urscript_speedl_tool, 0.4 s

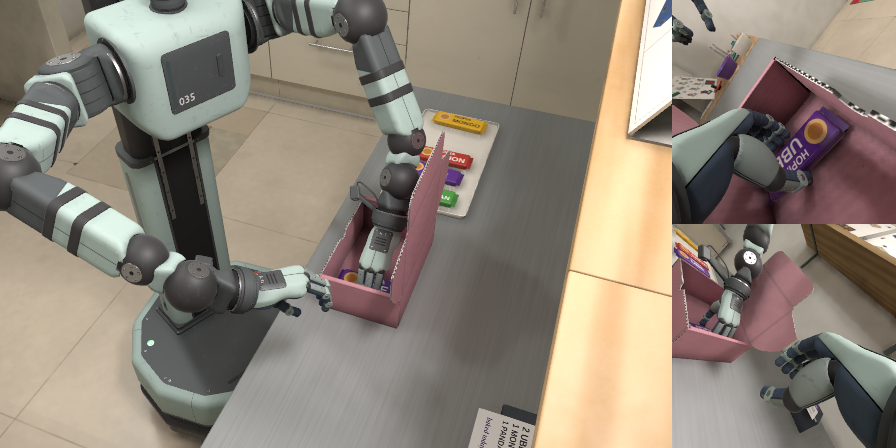R -51 791 656, 41 90 14, 85 -43 30, 30, tips 13 18 104, 18 60 105, 3 60 105, -10 61 102. L 56 935 825, 0 100 0, 38 1 92, 48, tips 12 -8 105, 18 -68 105, 3 -68 105, -10 -68 102. Base. Camera 1779, -1 69 72, 100 1 0

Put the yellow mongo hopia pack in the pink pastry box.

speedl(in_tool([0.001, -0.001, -0.001, 0.00, 0.00, 0.00]), a=5) # right
rq_move(161) # right
set_thumb([0.000, 0.000, 0.000]) # right
set_index([0.000, 0.000, 0.000]) # right
set_middle([0.000, 0.000, 0.000]) # right
set_ring([0.000, 0.000, 0.000]) # right
speedl(in_tool([0.011, 0.044, -0.171, 0.00, 0.00, 0.00]), a=5) # left
rq_move(89) # left
set_thumb([0.001, -0.003, 0.000]) # left
set_index([0.000, 0.000, 0.000]) # left
set_middle([0.000, 0.000, 0.000]) # left
set_ring([0.000, 0.000, 0.000]) # left
set_base([0.000, 0.000, 0.000])
